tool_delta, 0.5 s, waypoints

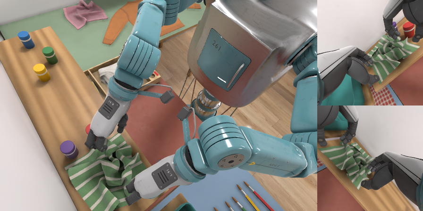R -66 474 185, -1 100 -2, -65 -2 -76, 43, tips 15 18 124, 21 75 125, 4 76 125. L 28 477 79, -6 100 6, 84 2 54, 44, tips 15 -17 124, 21 -76 125, 4 -76 125. Base. Camera 866, 10 85 52, 99 -11 0

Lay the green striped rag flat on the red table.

R500501534500500500501t500500500i500500500m500500500 L498497533500500500501t500500500i500500500m500500500
